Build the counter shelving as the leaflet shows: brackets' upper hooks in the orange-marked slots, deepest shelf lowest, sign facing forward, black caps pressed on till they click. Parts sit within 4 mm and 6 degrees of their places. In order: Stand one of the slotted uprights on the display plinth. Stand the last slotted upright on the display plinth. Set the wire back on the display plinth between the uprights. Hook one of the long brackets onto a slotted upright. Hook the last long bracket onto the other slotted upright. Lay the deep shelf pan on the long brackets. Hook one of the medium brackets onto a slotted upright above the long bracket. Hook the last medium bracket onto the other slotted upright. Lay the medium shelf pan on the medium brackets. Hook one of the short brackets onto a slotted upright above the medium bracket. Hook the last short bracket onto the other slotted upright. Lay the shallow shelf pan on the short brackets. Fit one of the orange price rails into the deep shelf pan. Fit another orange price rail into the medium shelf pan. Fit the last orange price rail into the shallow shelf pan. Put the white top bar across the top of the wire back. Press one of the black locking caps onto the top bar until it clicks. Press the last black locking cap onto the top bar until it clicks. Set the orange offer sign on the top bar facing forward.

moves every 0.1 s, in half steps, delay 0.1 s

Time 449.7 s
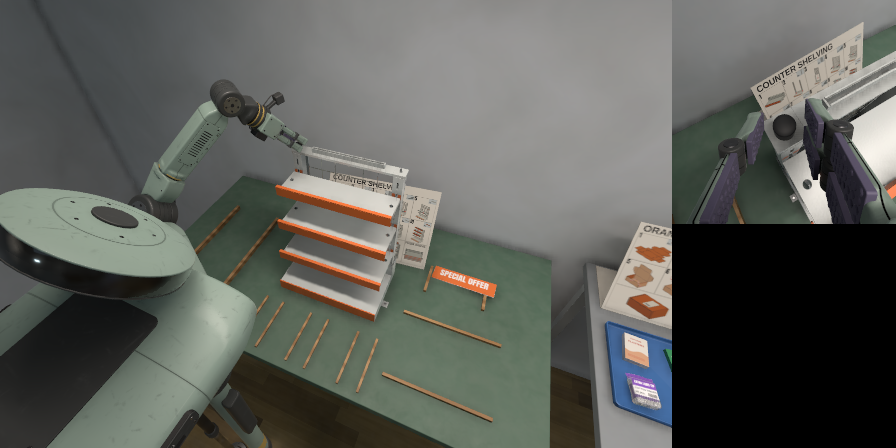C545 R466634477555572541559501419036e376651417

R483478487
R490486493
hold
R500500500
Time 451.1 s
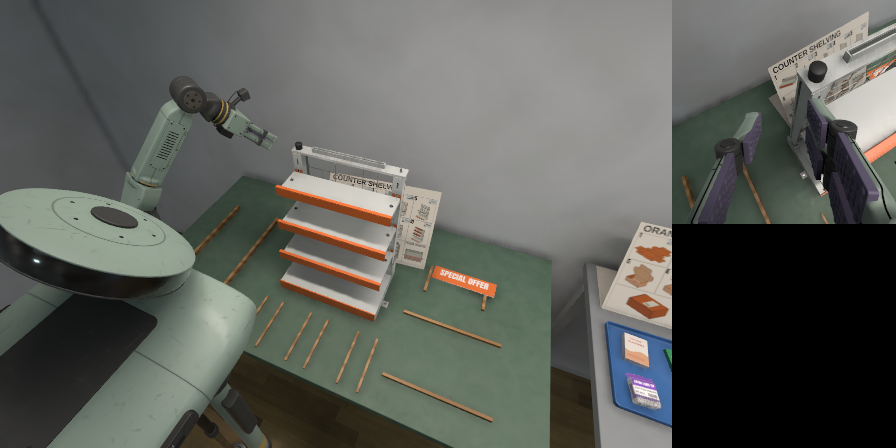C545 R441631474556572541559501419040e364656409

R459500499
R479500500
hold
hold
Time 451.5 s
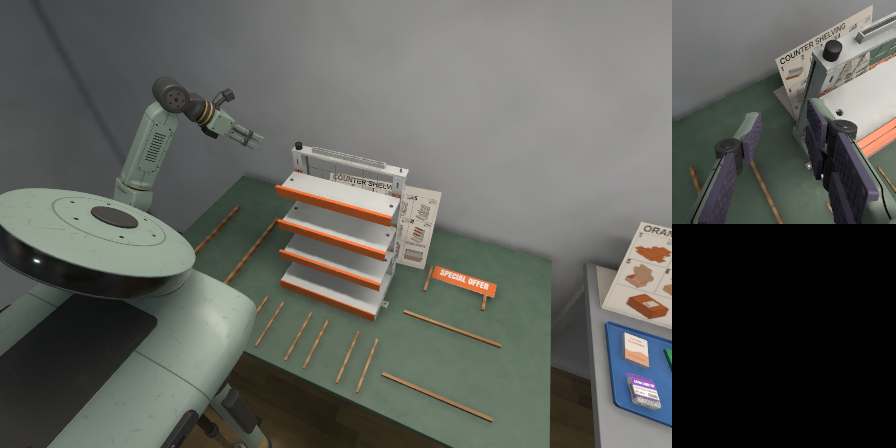C545 R435631474556572541558501419040e362657408

hold
B500499500
B500497500
B499494500
B499490500
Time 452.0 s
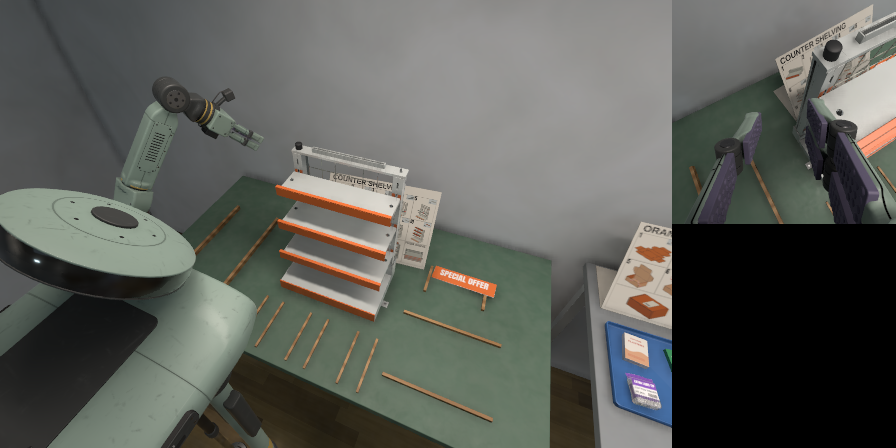C545 R436631474556572541558501419040e363657407

B498487500
B498484500
B498481500
B498477500
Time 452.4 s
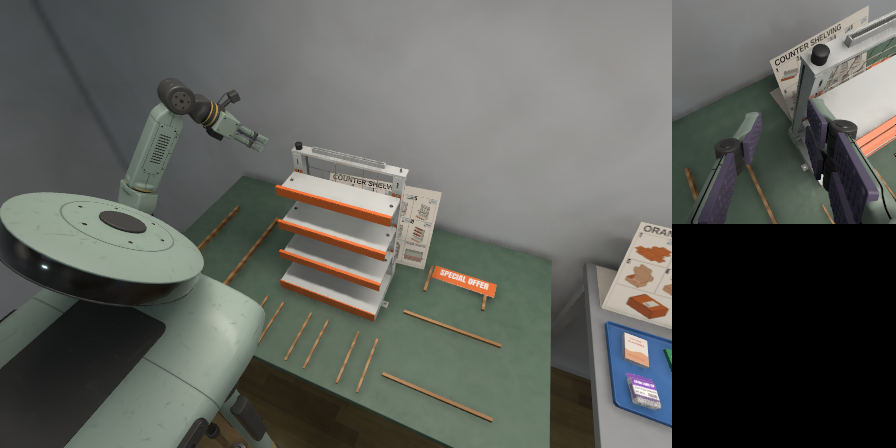C545 R441631471556572541558501419040e369657404

B497475500
B496472500
B496469500
B496467501
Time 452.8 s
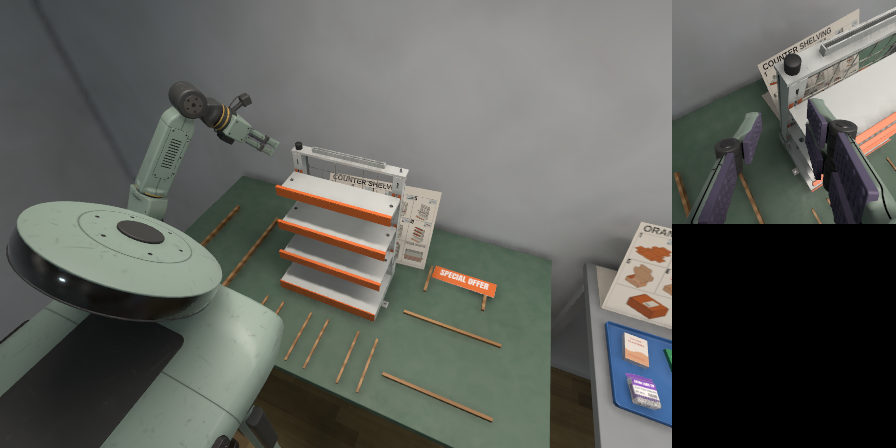C545 R450631465556572541559501419040e379657397

B496465501
B496463500
B495460500
B495458500
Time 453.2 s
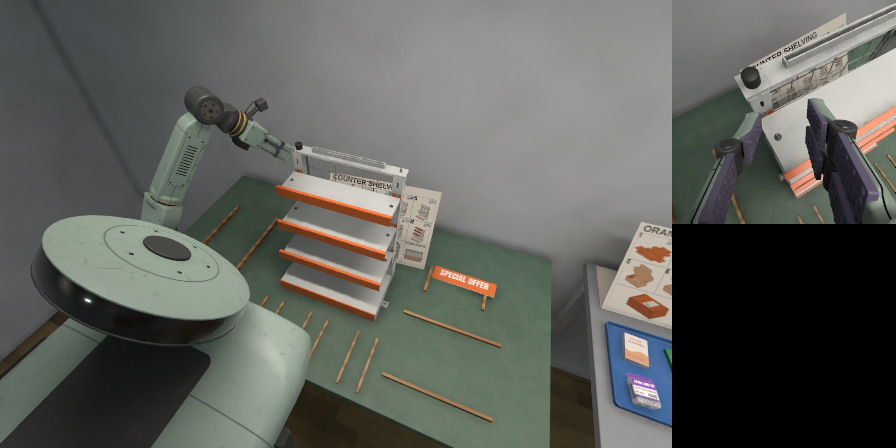C545 R463631457556572541559501419040e392657389

B495457500
B495457500
B495455500
B494454500
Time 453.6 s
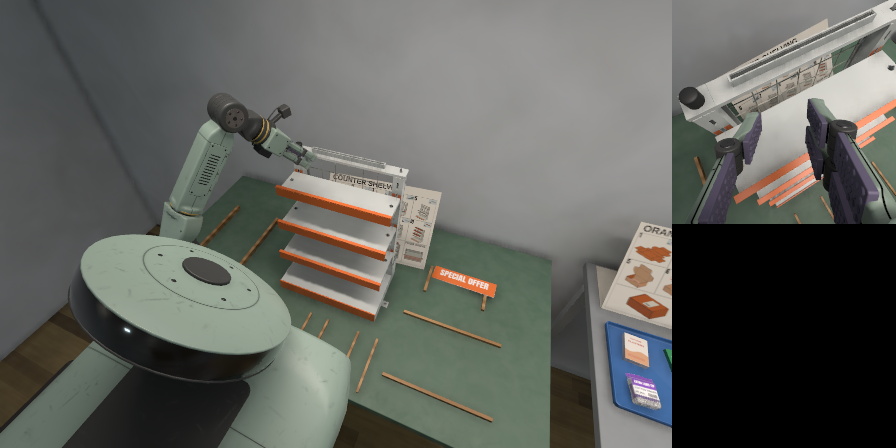C545 R478631447555572541559501419040e407657380

B494452500
B494453501
B495453501
B495454500
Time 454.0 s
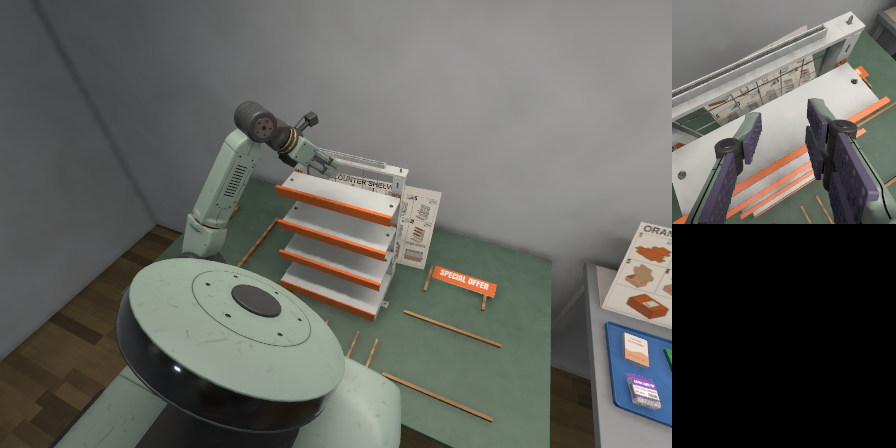C545 R495631437555572541559501419040e424657369

B495454500
B494454500
B494454500
B495456500
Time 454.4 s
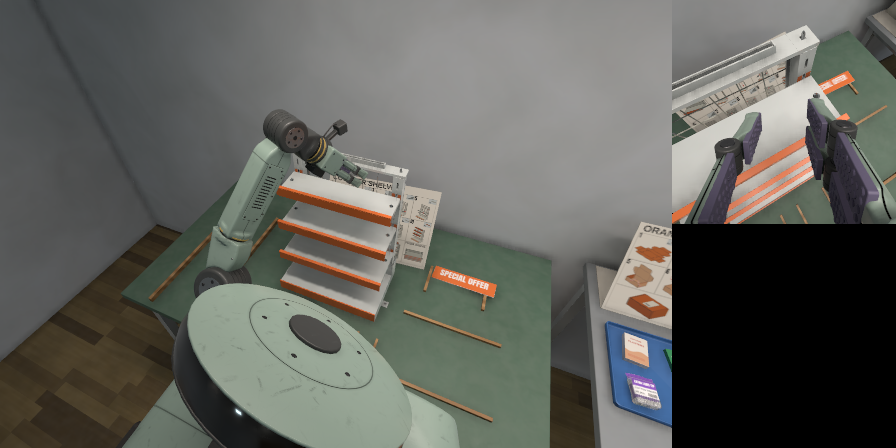C545 R512631427555572541559501419040e441657359

B495458500
B495459501
B495461501
B496463500
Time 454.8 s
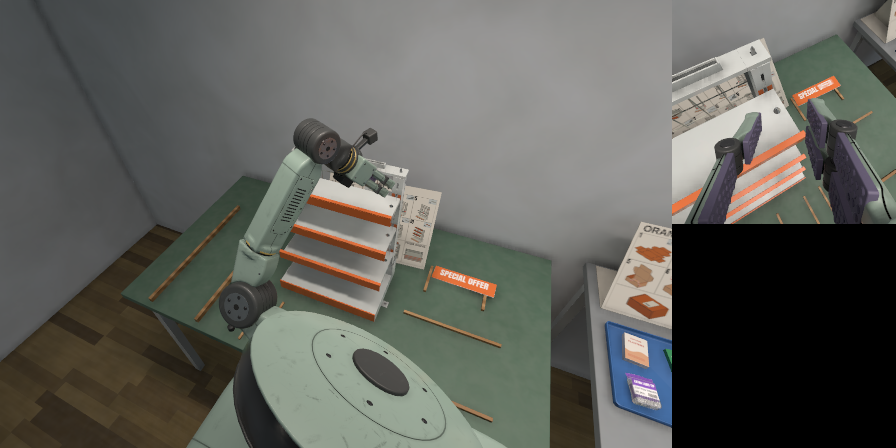C545 R527631417555573541559501419040e455657349

B496465500
B496467500
B496470500
B497473500
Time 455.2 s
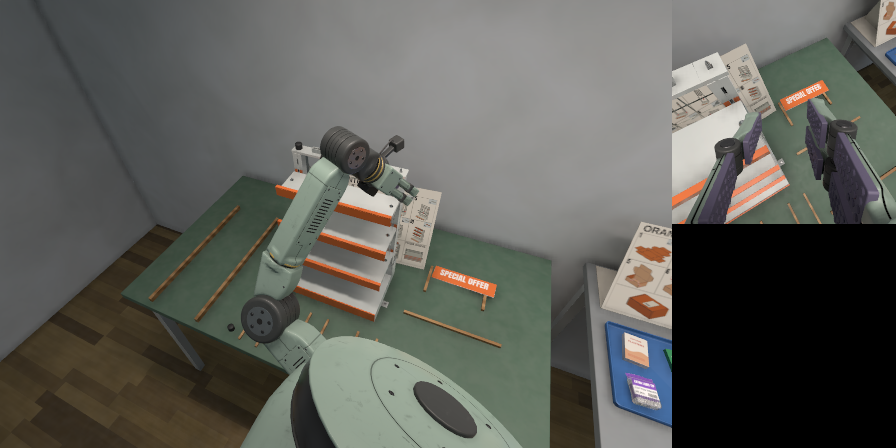C545 R539631410555572541559501419040e468657342

B498476500
B498478500
B498481500
B498484500
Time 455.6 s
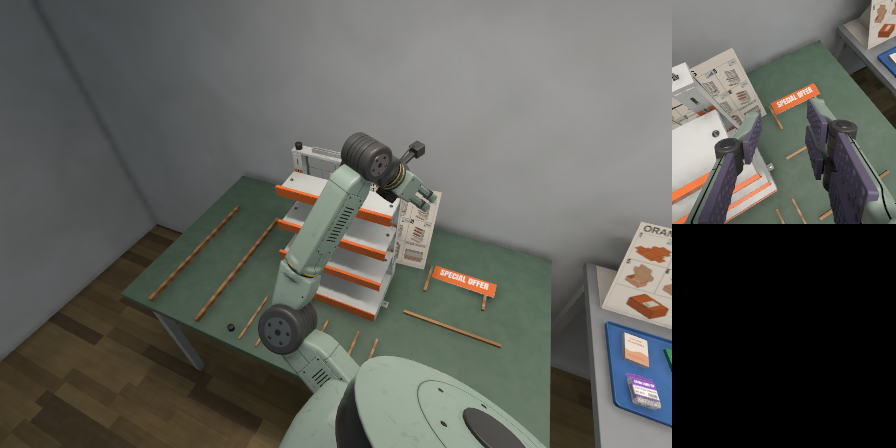C545 R548631405555573541559501419040e476657337

B498488500
B499491500
B499494500
hold
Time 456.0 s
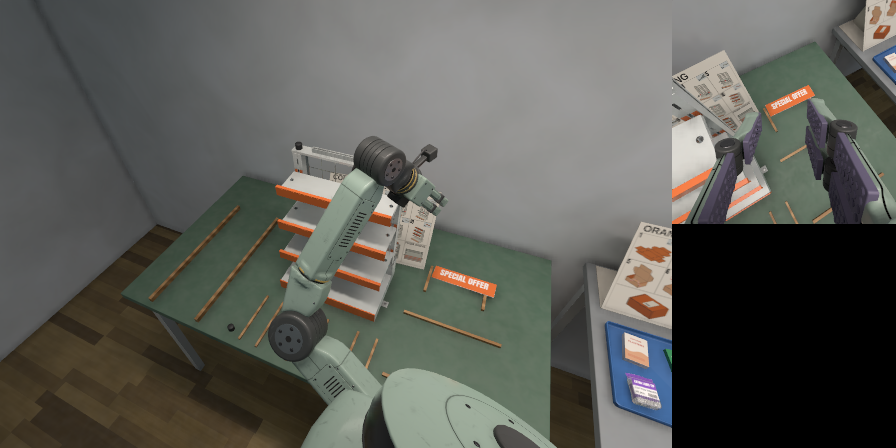C545 R552631402555572541559501419040e479657335

hold
hold
hold
hold
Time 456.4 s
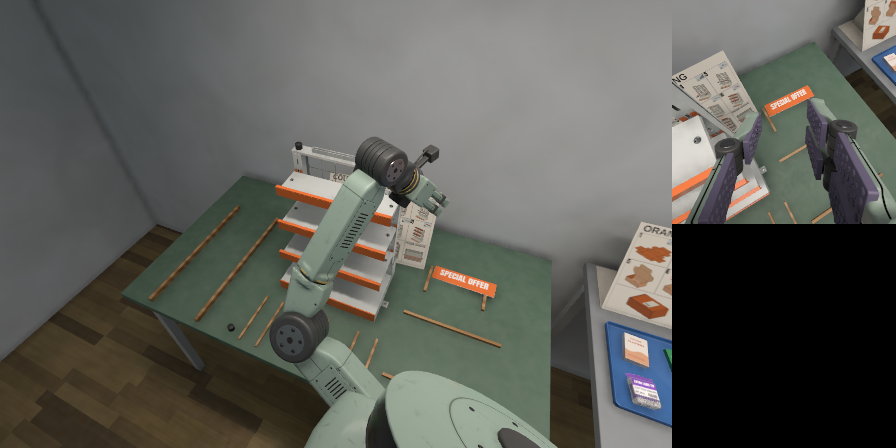C545 R552631402555572541559501419040e479657335

hold
hold
R482516499494492500500
R459532499489482501500
R436550499483470501500
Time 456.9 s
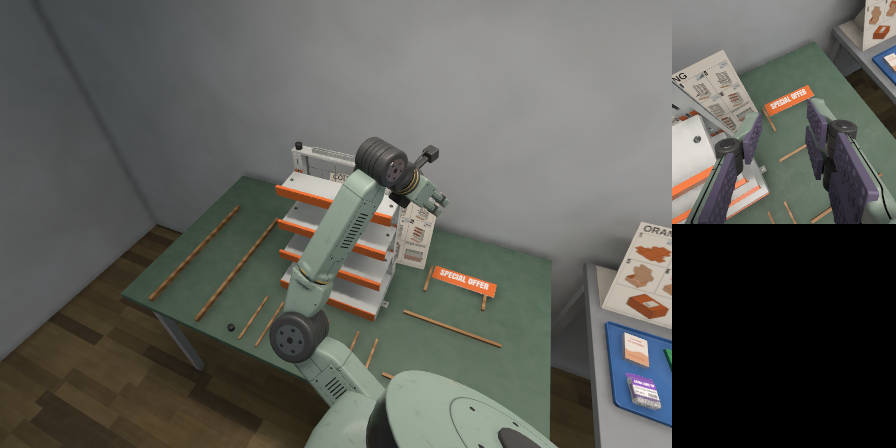C545 R550633401554574541562499421040e477658333

R422562497479464502500
R410572495474458503500
R399580497472452503500
R395582495472450503500
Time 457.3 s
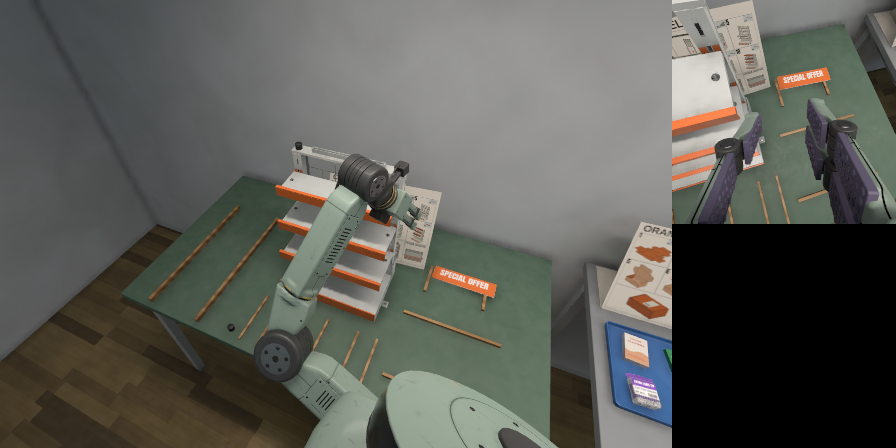C545 R533646401541581542581489442040e468662323

R393584495472450503500
R395582495472450503500
R395582495474448505500e477492442
R397580496477448506500e481486441
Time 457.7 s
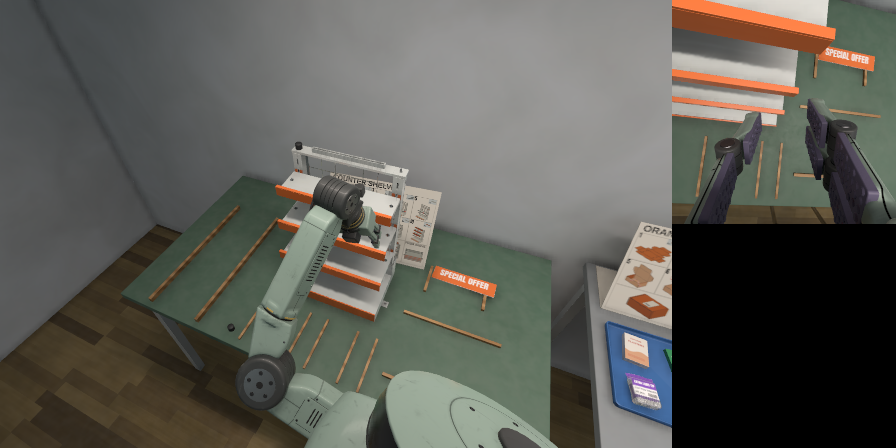C545 R511664400525589537596482478040e462664312

R396582494477448506500e484496452
R394584493480446505500
R393582495483446508500
R397580496487446509500
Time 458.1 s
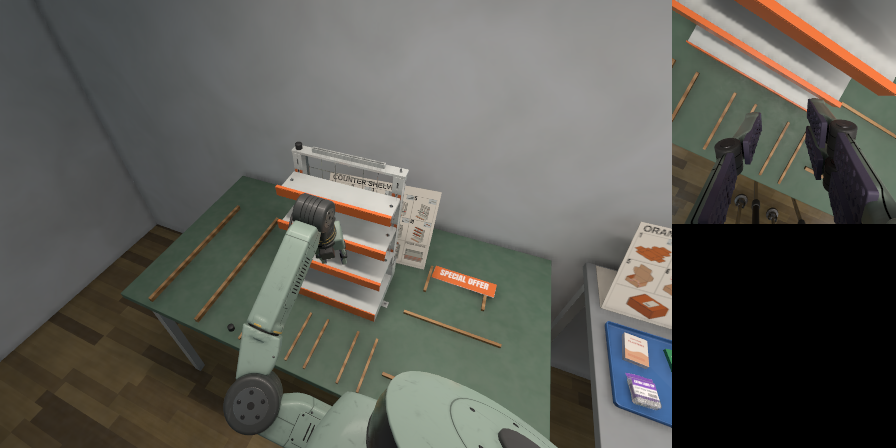C545 R489682399509595529597485519040e459665304

R395582495489444509500
R395582495492444512500
R397578496494446513500
R397580496498446514500
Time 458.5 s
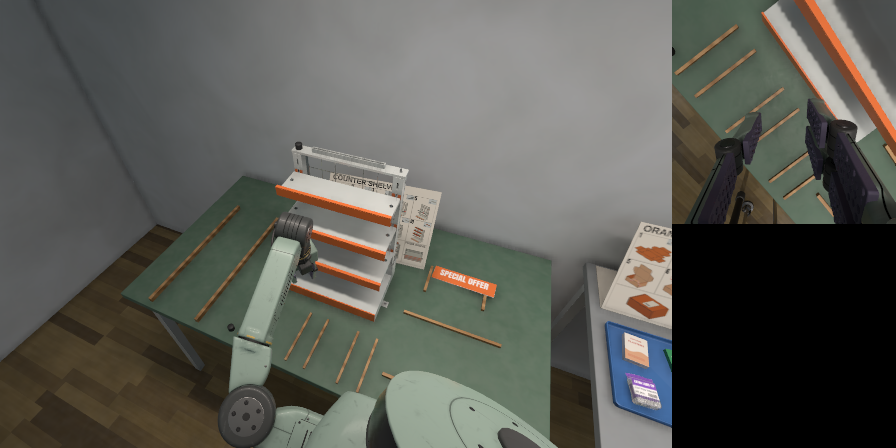C545 R467699398491597522582495556040e457668300

R395582495500446515500
R397580496502446515500
R393582495503444518500
R399578497505446518500
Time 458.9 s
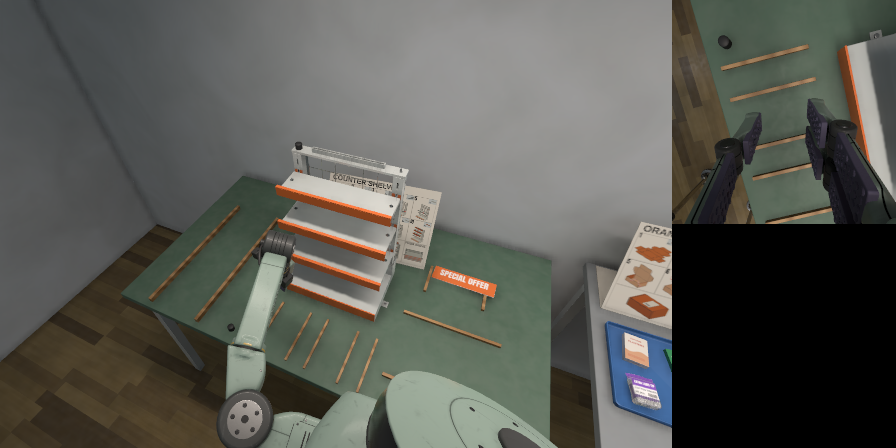C545 R444716397474596515554502584040e456672299

R397580496505446518500
R397580496505446518500
R405574498505452518500
R418564498506458516500
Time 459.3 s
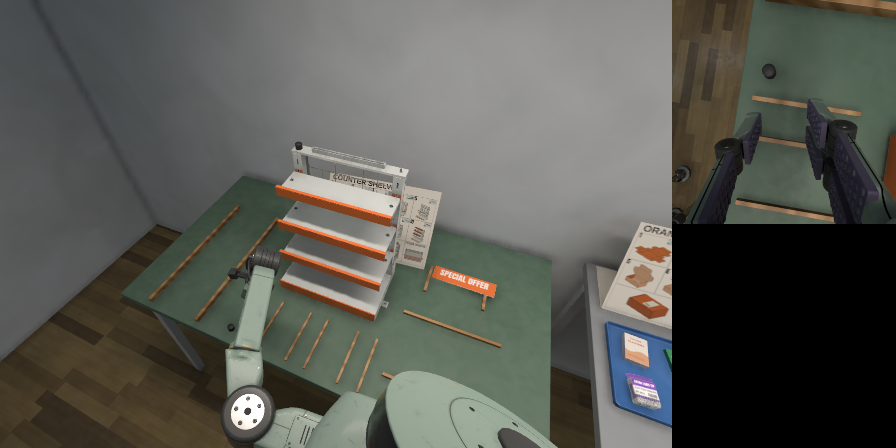C545 R423733396459591504517503598040e456679304

R434552498506466514500
R450540500505472512500
R462530502504480509500
R481516503503490505500
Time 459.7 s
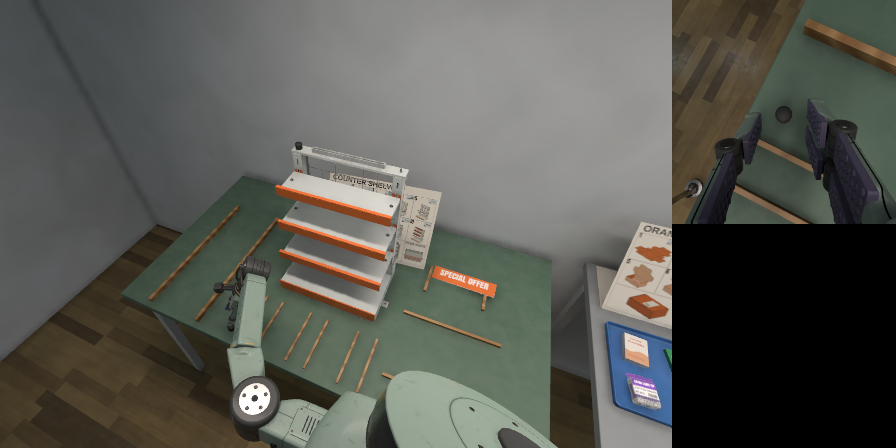C545 R409743395451587496493501600040e457684310

R494504500
hold
hold
R502522501500500500500
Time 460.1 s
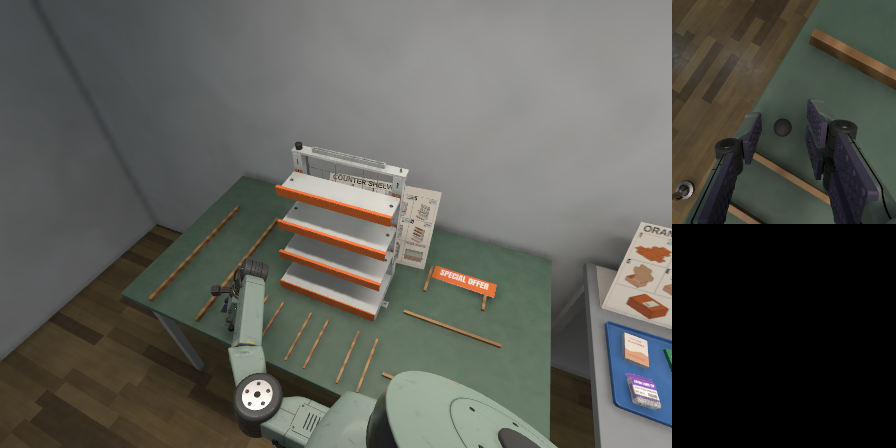C545 R408745395450586495490500600040e457685310

R504542501
R504552499
R502546499
R500538500
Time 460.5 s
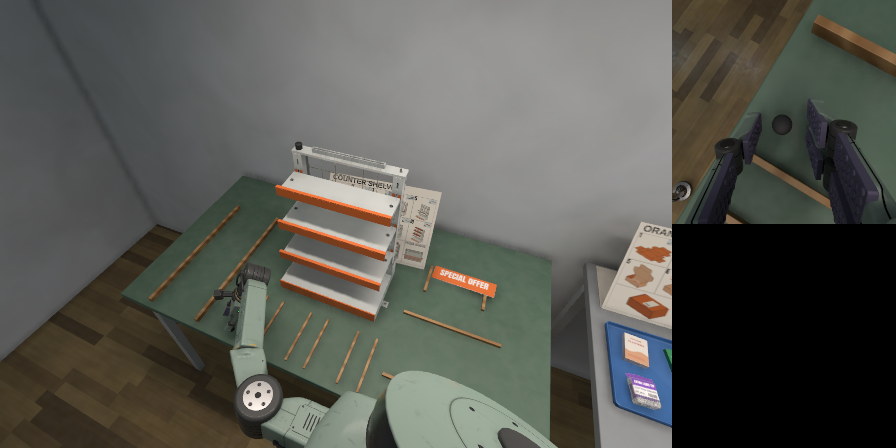C545 R408753395450586495490500600040e457689310

R502530501
R502516501
R500504500
hold
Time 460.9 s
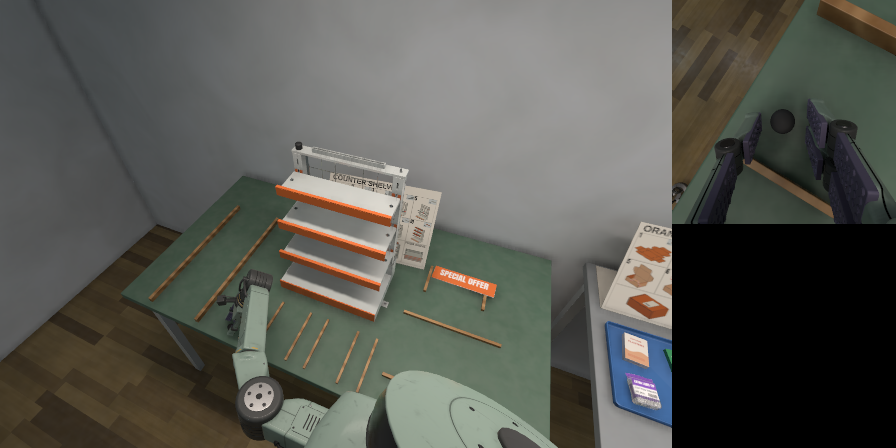C545 R408757395450586495490500600040e457691311

R500500500500500500469
hold
hold
hold
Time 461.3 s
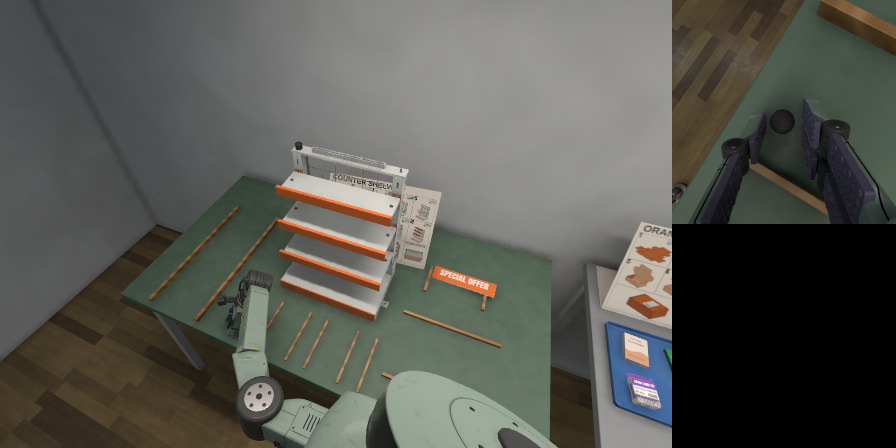C545 R408757395450586495490500600024e457691311

hold
hold
hold
hold
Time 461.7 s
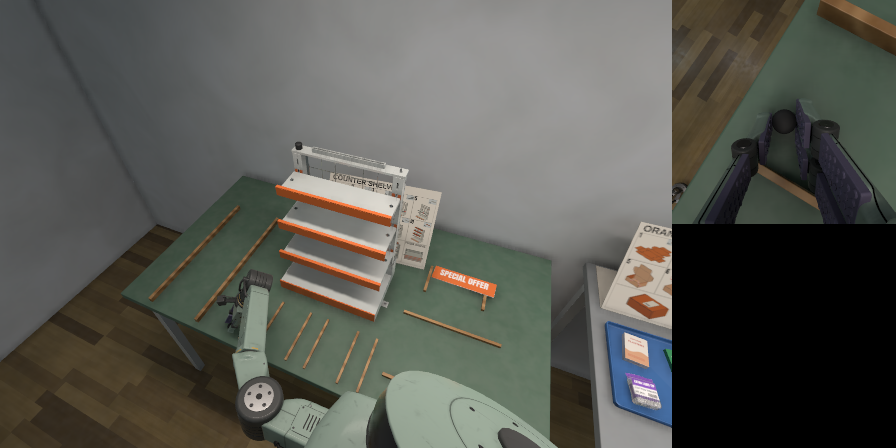C545 R408758395450586495490500600020e457691311

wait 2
R500494500
R500480500
R500464500
R500452500
R500452500
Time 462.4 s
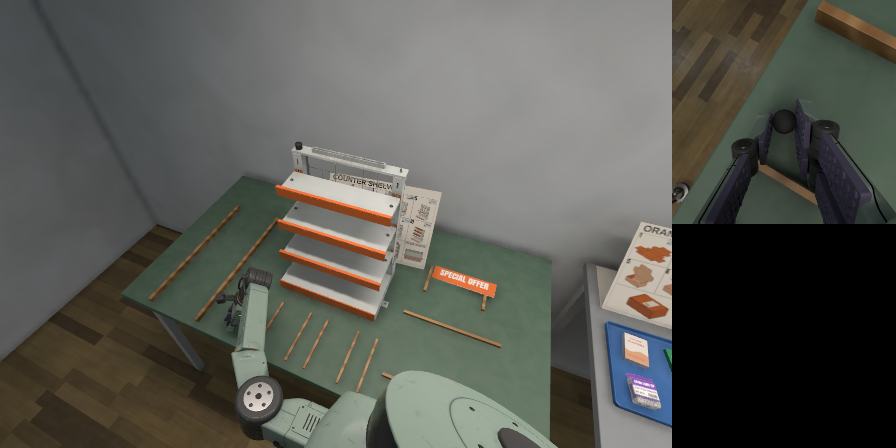C545 R408752395450586495490500600020e457688310

R500460500
R500474500
R500490500
hold
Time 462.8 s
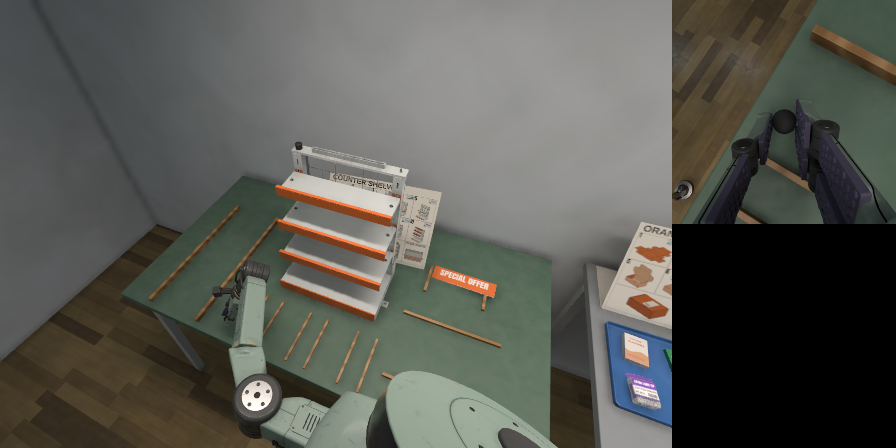C545 R408745395450586495490500600020e457685310

hold
R517478507499508498500
R535456514497518495500
R553432519496526493500
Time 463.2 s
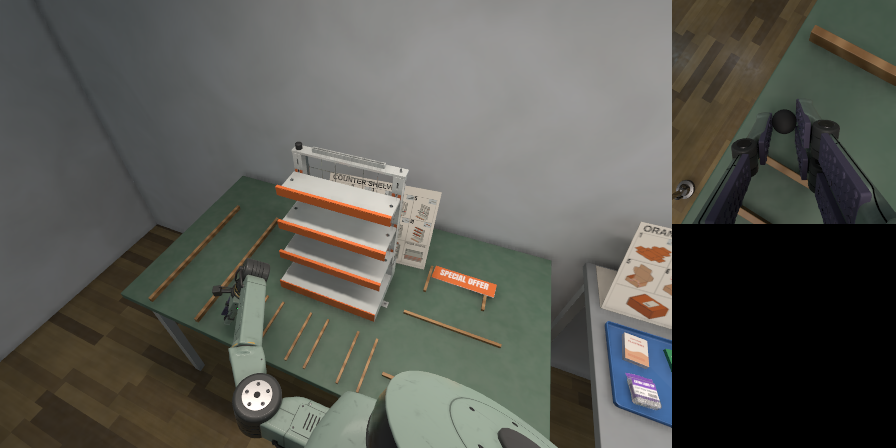C545 R411742396451587497494500600020e457682309

R562422522494530492500e502468492
R573408527494536490500e505460497
R579404529494538490500
R585396530494540490500
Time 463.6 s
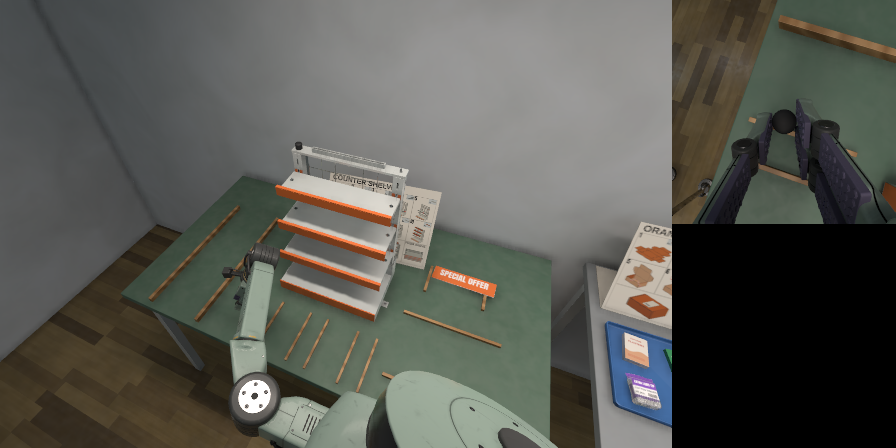C545 R424725401456590505518503598020e458674308

R584400528494540490500
R586400528494542490500
R586402528494540490500
R588398527496540491500
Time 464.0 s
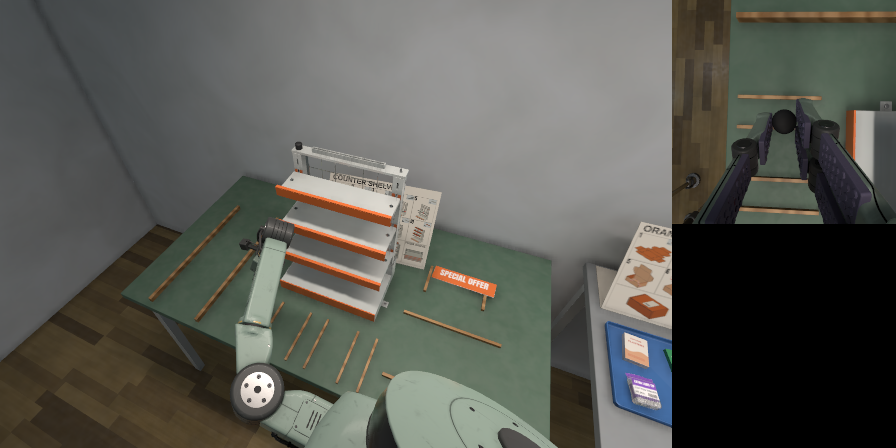C545 R442704407464592513546505589020e462664311

R589402525496540491500
R587404524498540493500
R589404523498538493500
R592406522500536494500e529476537
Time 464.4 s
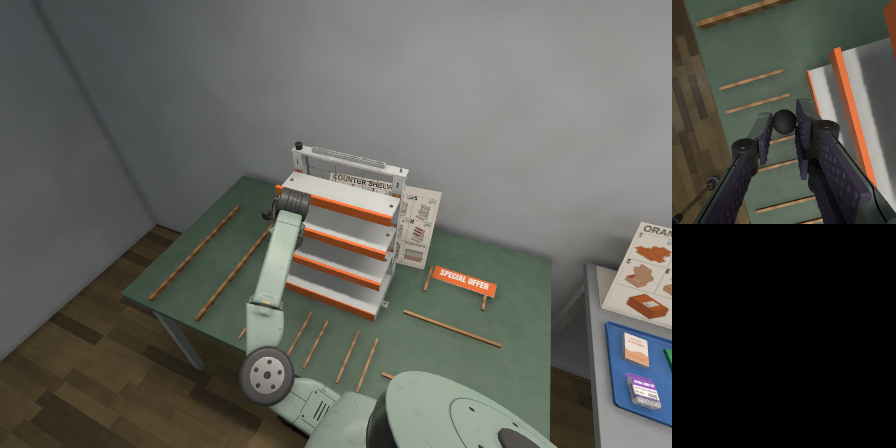C545 R461683412474595520569504572020e468655316

R595406523502538494500e529486544
R593414522504538495500e531492546
R597416523505538495500e538490550
R603420527507540498500e542484549
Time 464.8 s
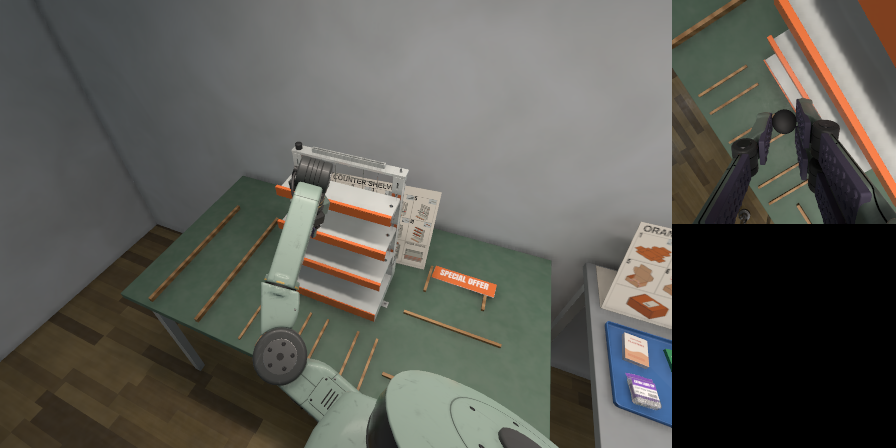C545 R481664416485595527587499550020e474652326

R605424534509544498500e548480551
R606430538511546499500e553478548
R608434543511550499500
R611440548512550501500
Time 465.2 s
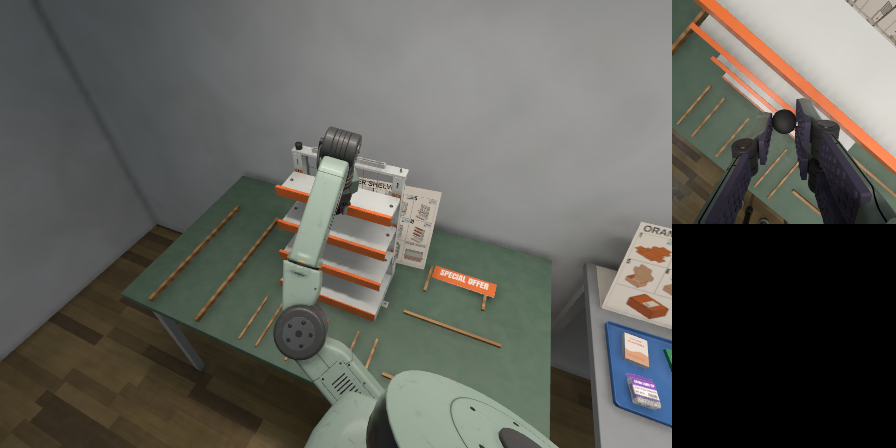C545 R503648423497593536598496519020e486647336

R613442550516552500500
R610448552518552501500e568486546
R602454552516550500500
R594462549516546502500
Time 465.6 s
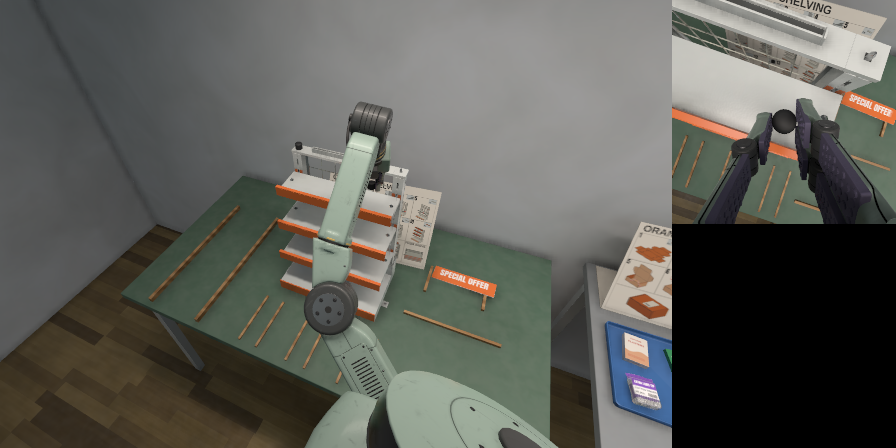C545 R526636433511589543598497482020e502643345

R579470545514538502500
R549486539510522501500
R530500535504510501500
R512506522502502501500
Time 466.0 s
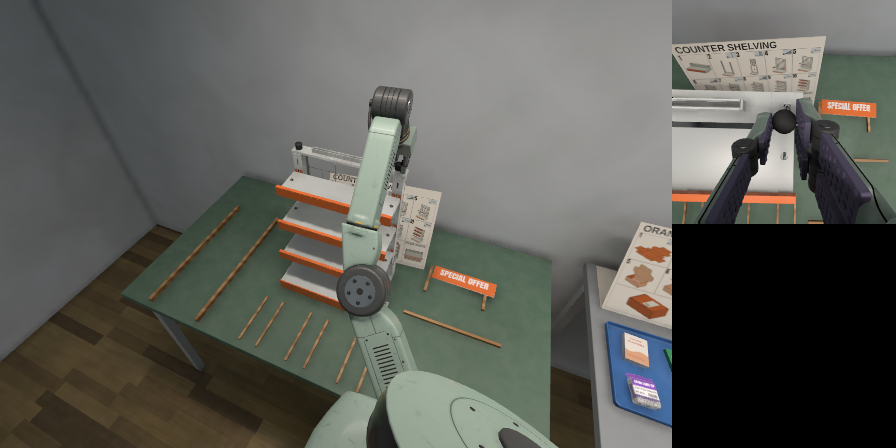C545 R540632442521586546591500459020e515640350

hold
hold
R498500499
hold
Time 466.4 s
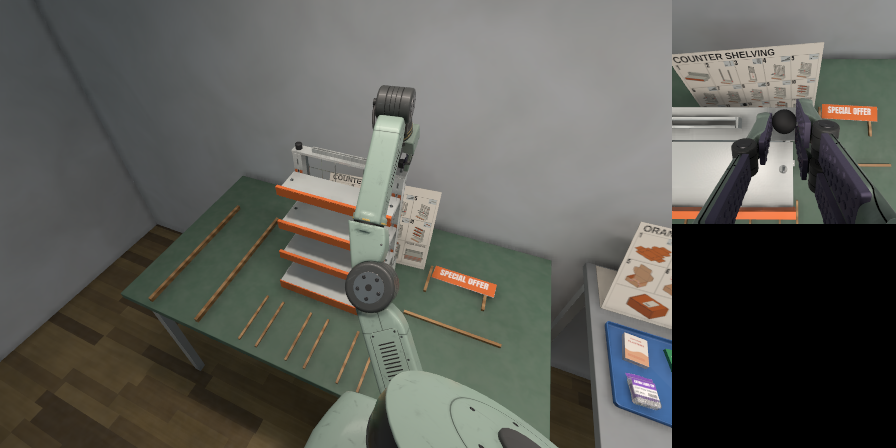C545 R541632444521586547591500459020e515640350

hold
R500504500
R502506501
R501510502
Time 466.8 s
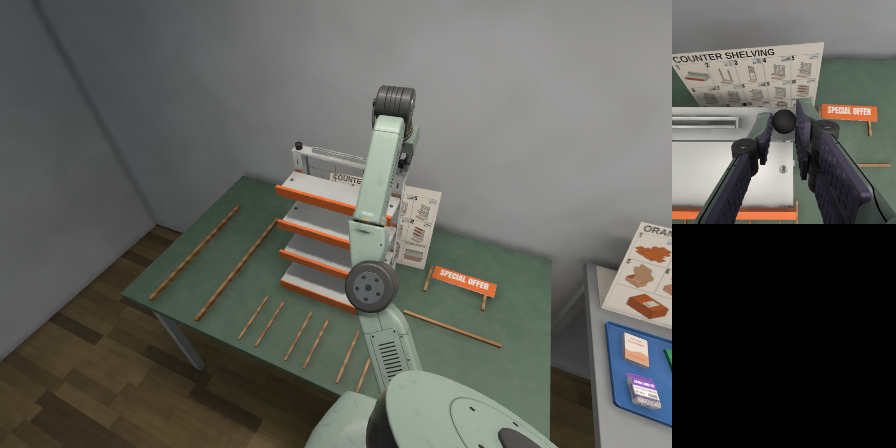C545 R541633444521586547591500459020e515641350

R500514500
R500516500
R500516500
R500518500
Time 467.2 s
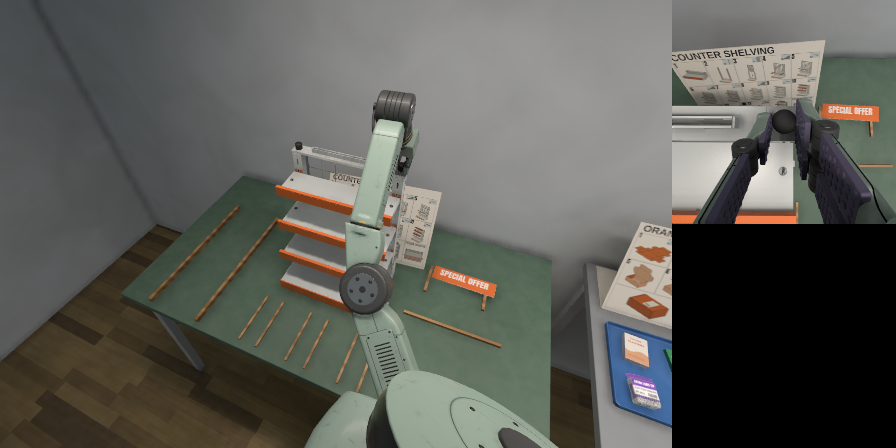C545 R541635444521586547591500459020e511643350

R500518500
R500512500
R501510502498500499500
R499504502
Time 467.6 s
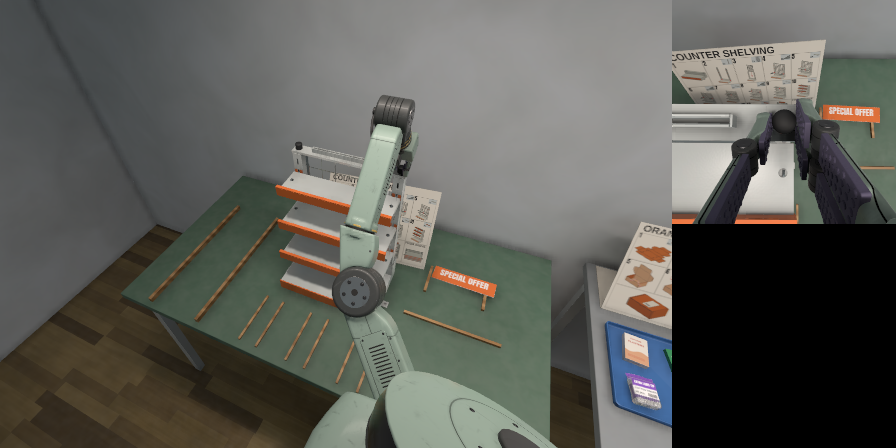C545 R541637444521585548591500459020e509645350

R499498502
R499494502
R502490501
hold
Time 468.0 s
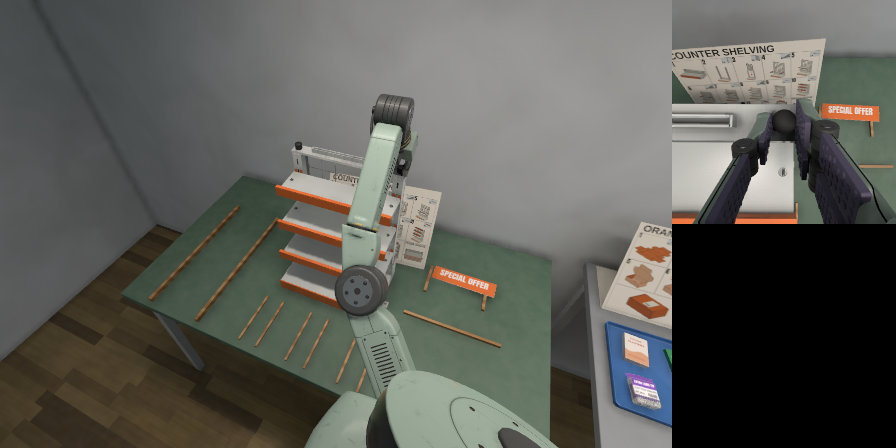C545 R541637444521586546591500459020e511644350

hold
hold
R501494498
R501498498502500499515
hold
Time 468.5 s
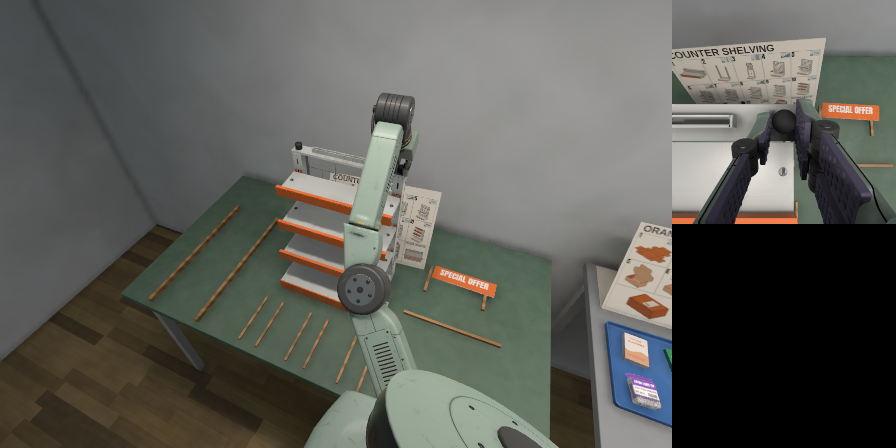C545 R541637444521586546591500459020e511644350

R500498500
hold
hold
R500502500
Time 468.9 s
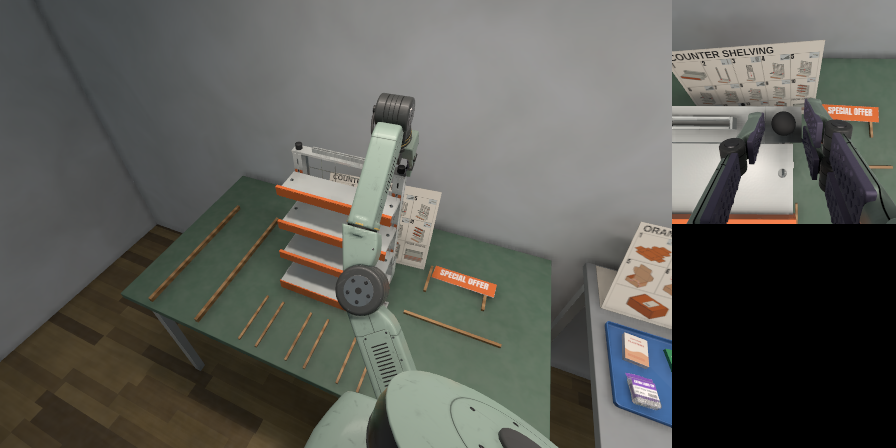C545 R541636444521586547591500459035e511644350

R501498498
R496486493
R494474486
R493470481
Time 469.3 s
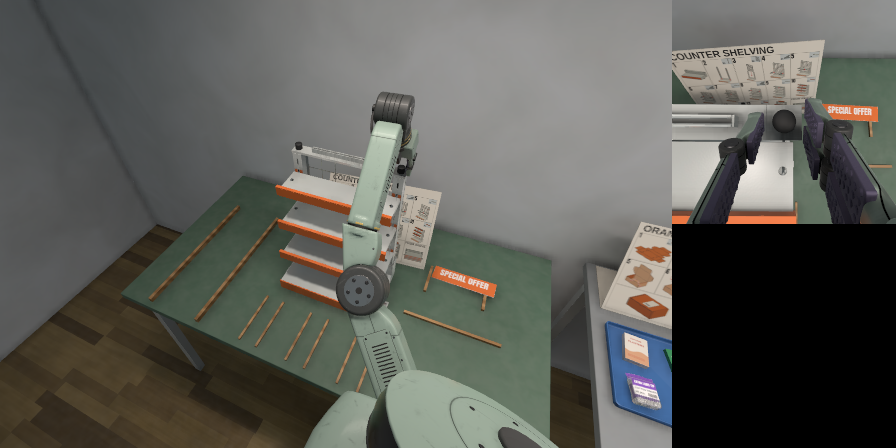C545 R541634443521586547591500459035e511642349

R494474484
R496484493
hold
hold
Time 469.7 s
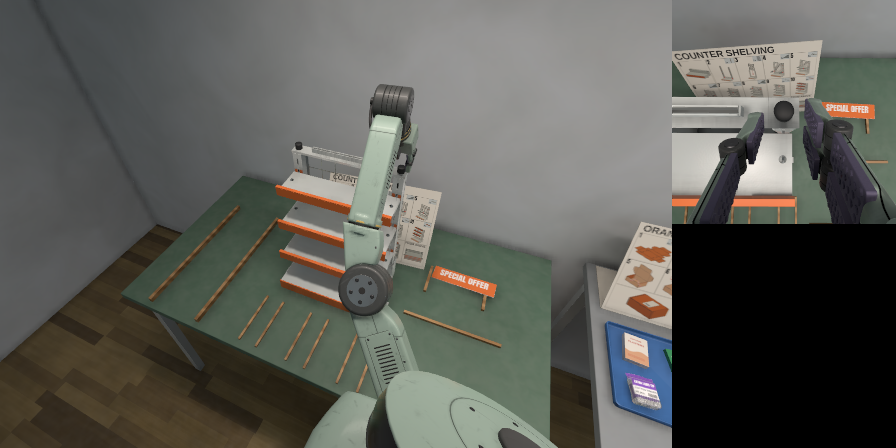C545 R540630441521586547591500459035e512640348

R500500500
R501502498500498500540
R505510489498496493500
R512522479494490484500
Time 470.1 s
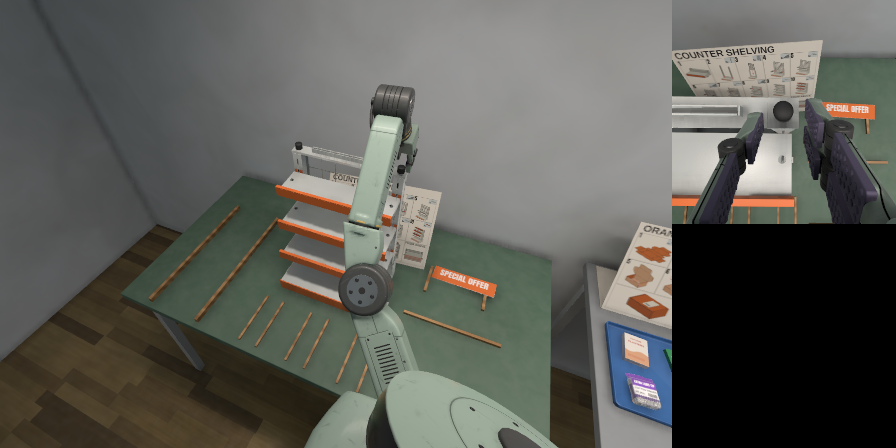C545 R541631440522586547592498460042e510641348

R520536466490484476500
R527548456486480469500
R538564446484472462500e422578497
R547578445481462457500
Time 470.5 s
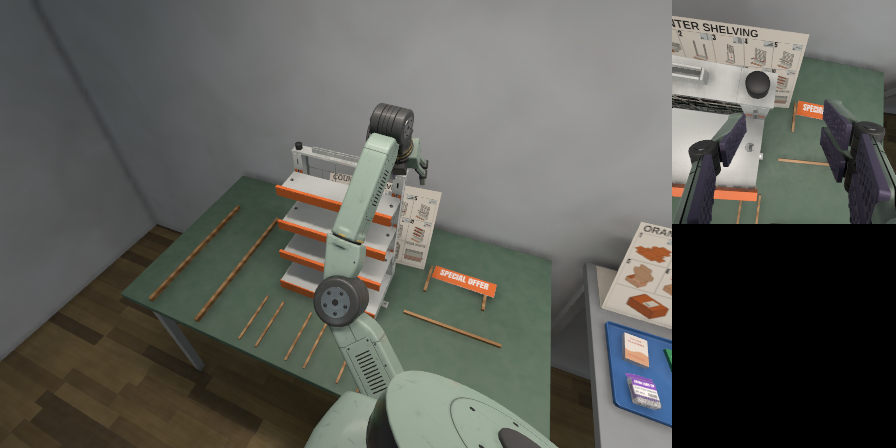C545 R546640432533584544594476476075e496652347

R561590455475452462500
R567592475473448472500
R573592508473446492500
R570586540472446511500
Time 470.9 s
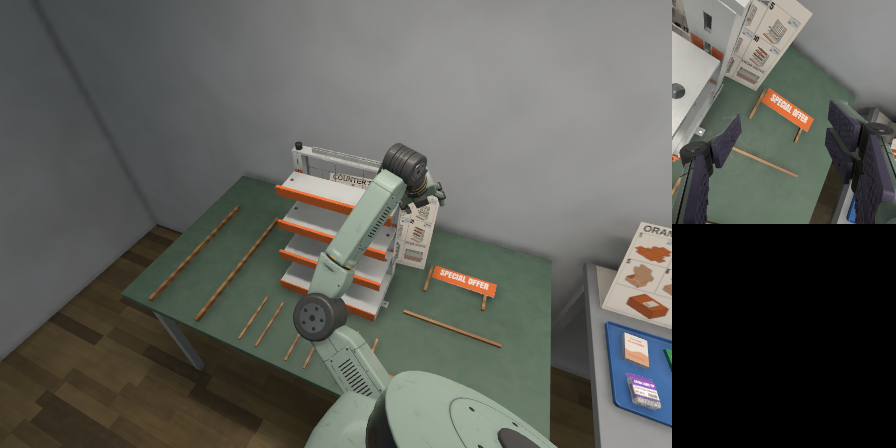C545 R559659426532584543589458516075e490663348

R565578564472452527500
R557572572472458532500
R550580566475462528500
R545592554479464521500
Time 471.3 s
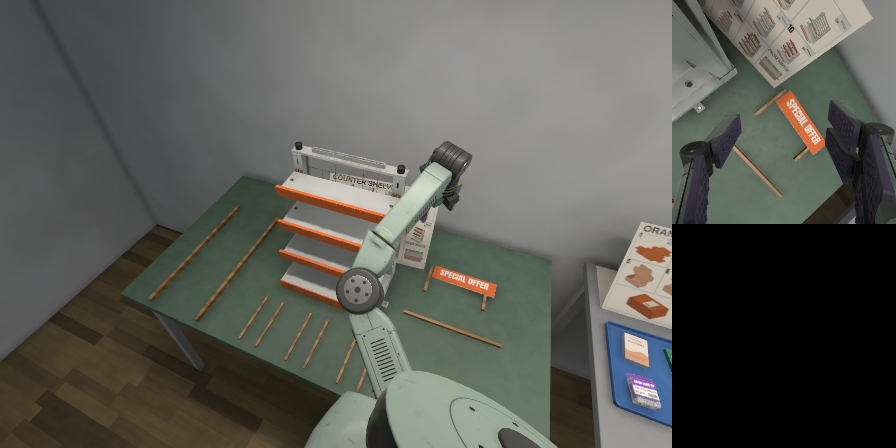C545 R572676440503595530584482551075e517657360

R540606542479466515500
R538614534481470507500
R534620526483472501500
R532622519486474498500
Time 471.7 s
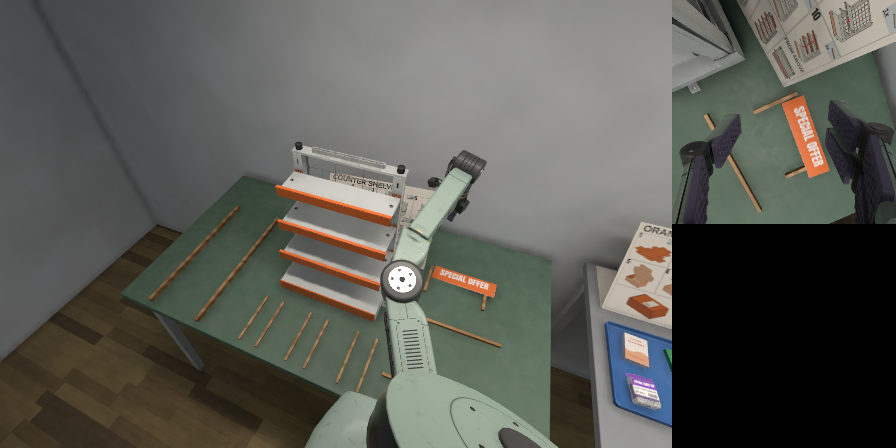C545 R580699447491599515571496570075e537665366

R529622514487476494500
R528624510488476492500
R525618507490478491500
R524616503491478489500
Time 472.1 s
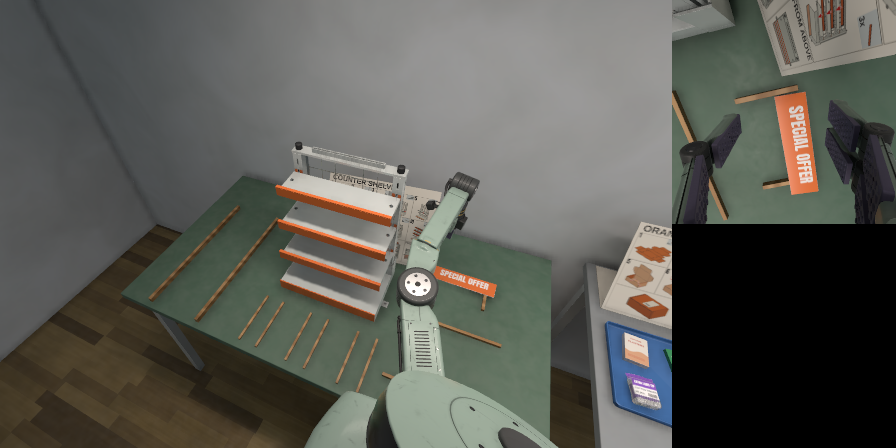C545 R586724449494600504557500582075e546678369

R520602502493482488500
R516582500494486490500
R513564499496488493500
R511552499496490493500
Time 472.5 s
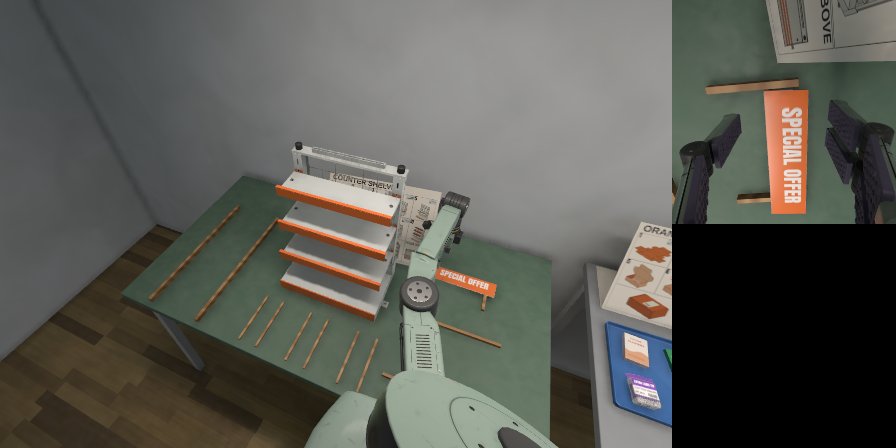C545 R589743449501600498547501588075e548688370

R504530499
hold
R500500500
hold
